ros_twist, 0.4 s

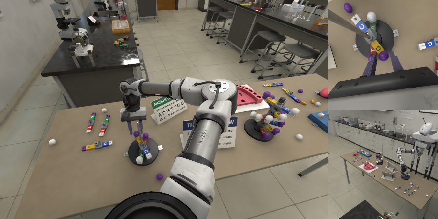R 676 26 82, -35 4 -94, 11 99 0, 37. Base. Head -13 46. Camera 249 -18 657, 68 -15 -72, -22 -98 0

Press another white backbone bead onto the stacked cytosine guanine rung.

twist: {linear: {x: 0.044, y: 0.064, z: 0.090}, angular: {x: 0.01, y: 0.05, z: -0.39}}
gripper: {position: 0.047}
cmd_vel: {linear: {x: 0.000, y: 0.000}, angular: {z: 0.000}}
head: {pan: 0.00, tilt: 0.00}
